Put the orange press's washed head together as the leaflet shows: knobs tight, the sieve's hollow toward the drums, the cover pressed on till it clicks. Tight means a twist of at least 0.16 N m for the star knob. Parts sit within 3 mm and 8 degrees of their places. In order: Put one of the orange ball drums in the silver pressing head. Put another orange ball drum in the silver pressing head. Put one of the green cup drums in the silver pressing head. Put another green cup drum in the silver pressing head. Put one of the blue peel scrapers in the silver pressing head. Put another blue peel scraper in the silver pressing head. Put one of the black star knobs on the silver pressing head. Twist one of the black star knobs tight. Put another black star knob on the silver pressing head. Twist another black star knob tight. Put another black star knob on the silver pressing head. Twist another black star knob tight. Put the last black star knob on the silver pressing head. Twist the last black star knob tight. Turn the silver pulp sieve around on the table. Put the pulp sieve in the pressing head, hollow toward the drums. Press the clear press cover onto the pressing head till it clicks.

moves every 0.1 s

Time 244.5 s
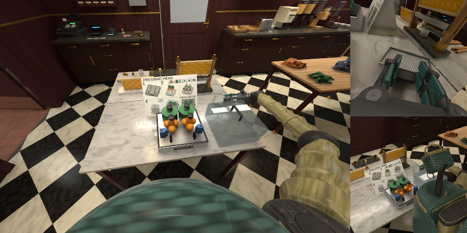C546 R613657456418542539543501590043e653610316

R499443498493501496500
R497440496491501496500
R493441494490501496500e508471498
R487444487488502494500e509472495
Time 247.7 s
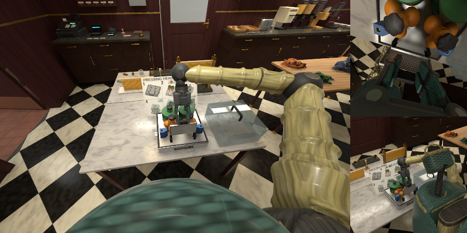C546 R509616356506592460599500514043e622563351

R499503499
hold
hold
R502504500500501500500
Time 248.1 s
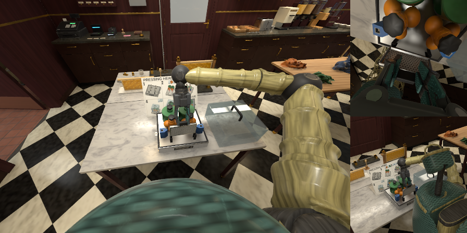C546 R509617356506592461599500514043e622564351

R504509500
R504512500500501500500
R501512500
R499513500
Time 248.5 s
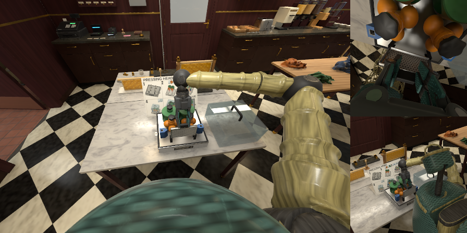C546 R511622356505592461599500513043e624566351

R500514500
R500517500e502513500
R500520500
R500517500
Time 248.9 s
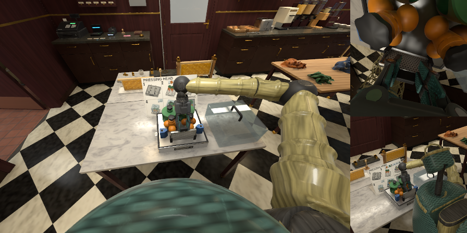C546 R511631356505592460599500513043e624571351

R500512500
hold
R499501500
hold
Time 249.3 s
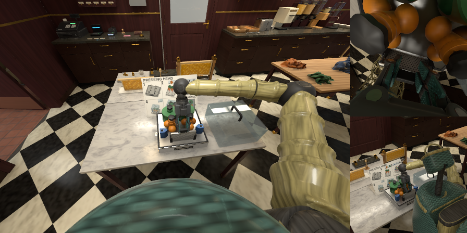C546 R510633356505592460599500513043e623572351

hold
R500501499501500500512
hold
R500500500500500500500
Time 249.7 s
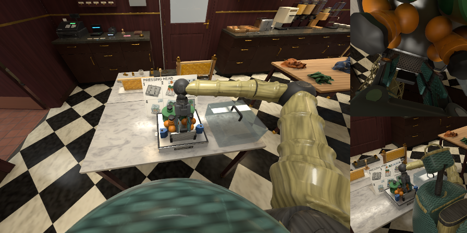C546 R511633356505592461599500513056e624572351

hold
R499497500
R499485499
R502471500501500500503
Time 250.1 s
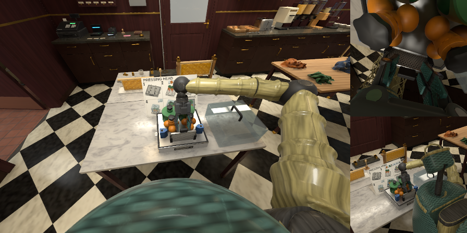C546 R511629356505592461599500513056e623570351

R515464504505499499500e511480491
R529464509509498497500e521480484
R542474513511498497500e530482476
R551485516512498496500e537488470
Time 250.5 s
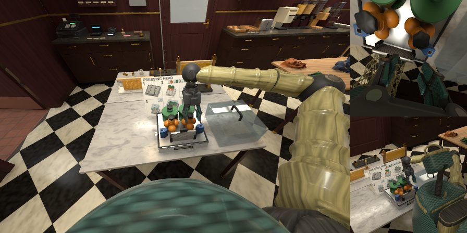C546 R525615361509596474599495515059e633561344

R555493516512498496500e537495467
R555496517512498496500e537498465
R554498517512498496500e535501464
R555499517512498495500e535503462
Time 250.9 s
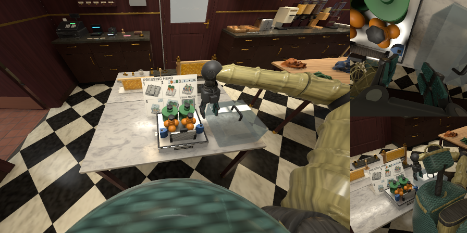C546 R550613368515599492598487516059e649560328

R556499516513498495500e533504460
R556498516513497495500e532504458
R555499517512497495500e530507458
R554499517512498496500
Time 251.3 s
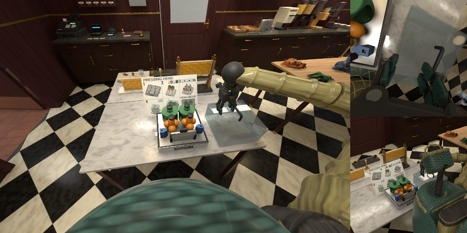C546 R575613375521597511596478516059e663563310

R551499516511498496500
R546499514510498496500
R536499511509499496500
R525499508507499497500
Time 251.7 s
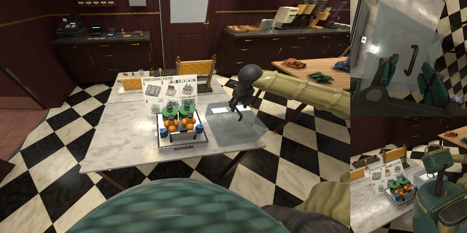C546 R593613381525594524595471514059e672565294

R513499504
hold
hold
hold
